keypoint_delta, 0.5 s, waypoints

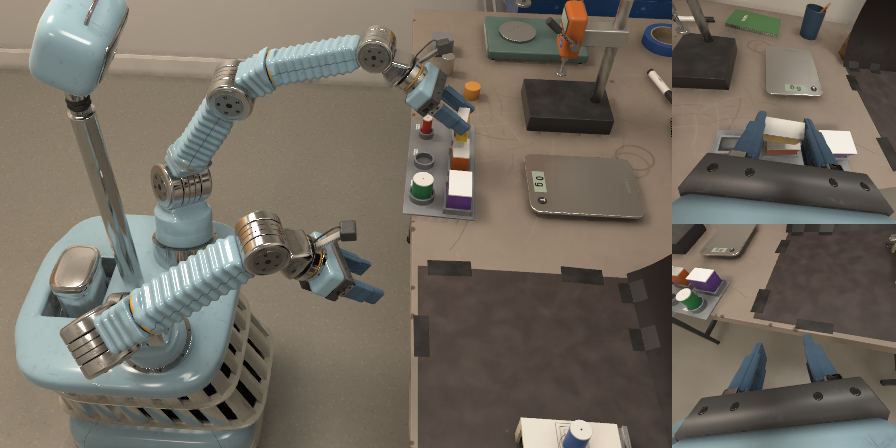R 55 954 768, 71 67 23, 31 0 -95, 52. L 257 933 1164, 79 57 -21, -26 -1 -97, 49. Camera 1052, 0 73 68, 100 0 0

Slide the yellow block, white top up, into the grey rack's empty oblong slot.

R500500500498500504501500496 L517523567504514533485514517
